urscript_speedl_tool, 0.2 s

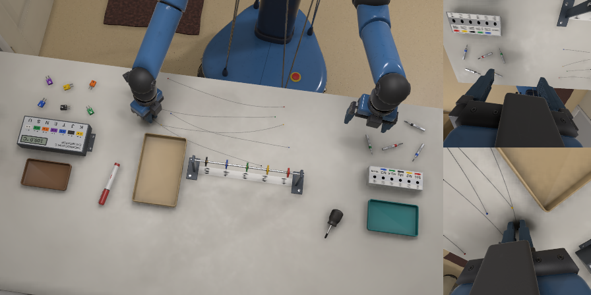R -210 1484 587, -1 100 -9, -62 -7 -78, 13. L 418 1303 500, 0 100 0, -97 0 25, 94. Camera 2278, 1 95 31, 100 -1 0

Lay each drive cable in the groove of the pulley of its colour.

speedl(in_tool([0.000, 0.000, 0.000, 0.00, 0.00, 0.00]), a=5) # right
rq_move(229) # right
speedl(in_tool([0.000, 0.000, 0.000, 0.00, 0.00, 0.00]), a=5) # left
rq_move(0) # left
